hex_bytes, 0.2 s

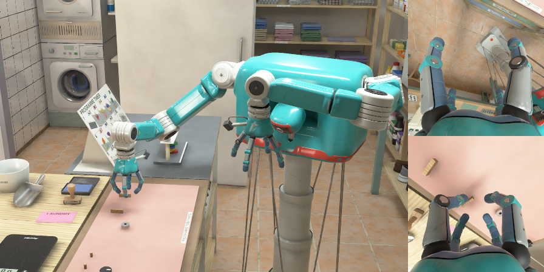R -261 807 1595, 0 100 0, -2 0 -100, 43, tips 0 -28 123, 29 0 123, 0 29 123, -28 0 123. L 151 573 1332, 0 100 0, -86 0 51, 126, tips 0 73 123, 73 0 123, 0 -73 123, -73 0 123. Base. Camera 902, 0 35 93, 100 0 0

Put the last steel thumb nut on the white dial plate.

7EAAA38798077F36C0A70800800800800800800800800800800800800800800800800800800000800800800800800800800800800800800800800800800
